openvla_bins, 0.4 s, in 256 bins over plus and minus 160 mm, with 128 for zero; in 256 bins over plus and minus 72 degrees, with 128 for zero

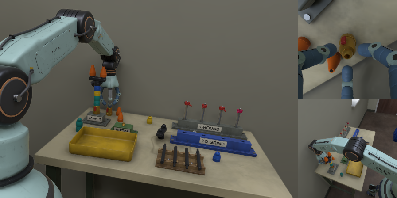R -199 22 1184, -6 95 32, -21 -33 92, 36, tips 0 -26 146, 22 13 146, -22 13 146. Base. Camera 469, 10 -95 -31

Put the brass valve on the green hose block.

126 144 133 128 128 128 48 128 131 128 125 126 128 131 126 128 128 128 128
